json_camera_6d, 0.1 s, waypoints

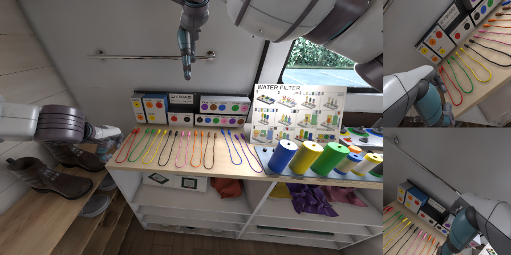R -13 -208 461, 0 81 58, 0 -58 81, 85, tips 21 -14 152, 22 129 153, 9 54 94. L -329 106 536, -20 78 59, -9 59 -81, 17, tips 24 -32 134, 25 -84 135, 9 -54 92. Base. Head 0 35. Camera 454, 0 -81 -58
{"right": {"position": [-0.013, -0.208, 0.461], "rotation": [-1.000, 0.001, -0.001, -0.001, -0.580, 0.814], "gripper": 0.085, "thumb": [0.021, -0.014, 0.152], "index": [0.022, 0.129, 0.153], "middle": [0.009, 0.054, 0.094]}, "left": {"position": [-0.329, 0.106, 0.536], "rotation": [0.976, 0.215, 0.045, -0.092, 0.585, -0.806], "gripper": 0.017, "thumb": [0.024, -0.032, 0.134], "index": [0.025, -0.084, 0.135], "middle": [0.009, -0.054, 0.092]}, "base": [0.000, 0.000, 0.000], "head": [-0.002, 0.619]}

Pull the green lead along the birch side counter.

{"right": {"position": [-0.012, -0.208, 0.461], "rotation": [-1.000, 0.001, -0.001, -0.001, -0.580, 0.815], "gripper": 0.068, "thumb": [0.021, -0.003, 0.153], "index": [0.022, 0.112, 0.154], "middle": [0.008, 0.055, 0.093]}, "left": {"position": [-0.329, 0.092, 0.535], "rotation": [0.958, 0.288, -0.005, -0.179, 0.582, -0.793], "gripper": 0.016, "thumb": [0.024, -0.032, 0.134], "index": [0.026, -0.084, 0.135], "middle": [0.009, -0.054, 0.093]}, "base": [0.000, 0.000, 0.001], "head": [0.005, 0.623]}
